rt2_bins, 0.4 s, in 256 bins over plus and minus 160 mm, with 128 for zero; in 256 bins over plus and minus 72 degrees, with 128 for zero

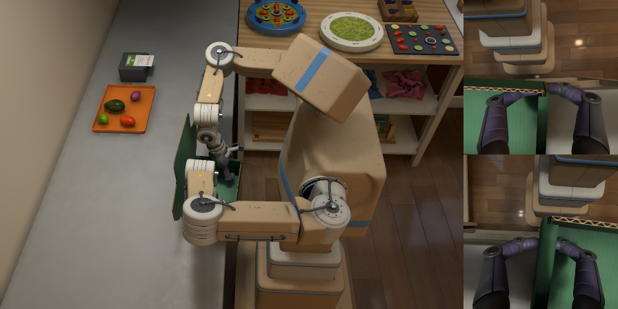R 268 -114 4, -36 0 -93, -1 100 1, 5, tips 0 -10 128, 0 12 129. L 263 125 23, -37 -1 -93, -1 100 0, 6, tips 0 14 129, 0 -8 126. Base. Camera 226 843 1219, 3 -65 -76, -100 -5 0

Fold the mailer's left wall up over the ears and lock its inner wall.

0 128 128 128 128 128 128 255 128 128 128 128 128 128 128 128 123 129 128 128 255 128 129 129 128 126 129 128 128 128
